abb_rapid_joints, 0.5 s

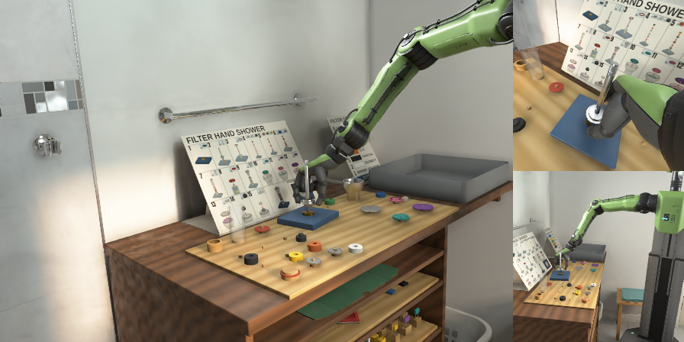R joints -51 84 83 -13 139, 358 -608 70, 29 20 -94, 57 -82 0, 33, tips 15 14 124, 15 80 125, 6 44 74, -10 40 66. Torso joints 771. Base. Camera 914 514 427, -33 -92 -21, -93 35 -6
MoveAbsJ [-50.5,83.7,83.4,-13.1,138.9], vmax, fine, tool0;
g_MoveTo 32.8;
Set_thumb [15.3,14.1,124.2];
Set_index [14.7,80.0,125.2];
Set_middle [6.4,43.7,73.8];
Set_ring [-10.3,40.2,65.9];
Set_torso [770.8];
Set_base [0.0,0.0,0.0];

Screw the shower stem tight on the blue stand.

MoveAbsJ [-50.4,83.6,83.5,-13.2,138.9], vmax, fine, tool0;
g_MoveTo 22.3;
Set_thumb [14.3,21.4,124.3];
Set_index [14.8,71.5,125.3];
Set_middle [6.4,43.7,73.9];
Set_ring [-10.2,40.2,65.4];
